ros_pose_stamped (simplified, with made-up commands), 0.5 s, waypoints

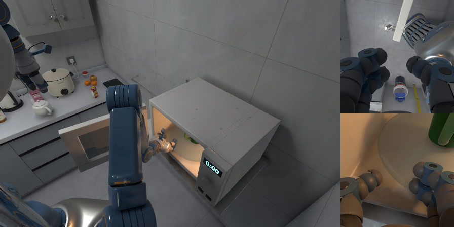R 518 -230 1129, 76 -45 -47, -55 -83 -9, 37, tips 0 -31 116, 15 30 118, -11 27 117. L 348 176 1554, 9 -6 -99, -57 -82 0, 23, tips 0 24 116, 15 -22 117, -15 -22 117. Camera -121 -284 1866, 76 5 -65, 8 -100 1
right_pose: {position: {x: 0.5175, y: -0.2303, z: 1.1285}, orientation: {x: 0.814, y: -0.268, z: 0.504, w: 0.109}}
right_gripper: {position: 0.0370}
right_thumb: {thumb_x: 0.0000, thumb_y: -0.0311, thumb_z: 0.1157}
right_index: {index_x: 0.0150, index_y: 0.0296, index_z: 0.1176}
right_middle: {middle_x: -0.0109, middle_y: 0.0275, middle_z: 0.1166}
left_pose: {position: {x: 0.3477, y: 0.1761, z: 1.5535}, orientation: {x: 0.954, y: -0.296, z: 0.052, w: 0.016}}
left_gripper: {position: 0.0233}
left_thumb: {thumb_x: 0.0000, thumb_y: 0.0239, thumb_z: 0.1159}
left_index: {index_x: 0.0152, index_y: -0.0220, index_z: 0.1173}
left_middle: {middle_x: -0.0152, middle_y: -0.0220, middle_z: 0.1173}

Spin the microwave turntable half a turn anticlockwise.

right_pose: {position: {x: 0.4558, y: -0.3009, z: 1.1328}, orientation: {x: 0.780, y: -0.356, z: 0.488, w: 0.163}}
right_gripper: {position: 0.0394}
right_thumb: {thumb_x: 0.0000, thumb_y: -0.0313, thumb_z: 0.1158}
right_index: {index_x: 0.0150, index_y: 0.0299, index_z: 0.1177}
right_middle: {middle_x: -0.0157, middle_y: 0.0312, middle_z: 0.1175}
left_pose: {position: {x: 0.3483, y: 0.1755, z: 1.5534}, orientation: {x: 0.954, y: -0.296, z: 0.051, w: 0.016}}
left_gripper: {position: 0.0239}
left_thumb: {thumb_x: 0.0000, thumb_y: 0.0236, thumb_z: 0.1156}
left_index: {index_x: 0.0152, index_y: -0.0224, index_z: 0.1174}
left_middle: {middle_x: -0.0152, middle_y: -0.0224, middle_z: 0.1174}
